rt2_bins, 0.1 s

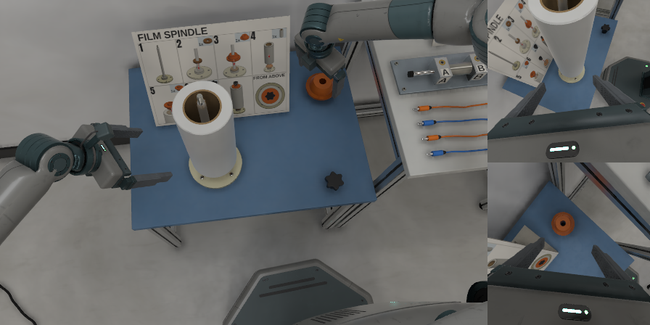R 709 -137 178, 9 -20 -98, -88 -47 1, 122. L 529 326 275, 24 -52 -82, -91 -42 0, 121. Camera 180 165 1096, 33 -5 -94, -19 -98 -1

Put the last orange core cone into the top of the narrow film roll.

0 137 121 113 127 128 123 12 128 128 128 128 128 128 13
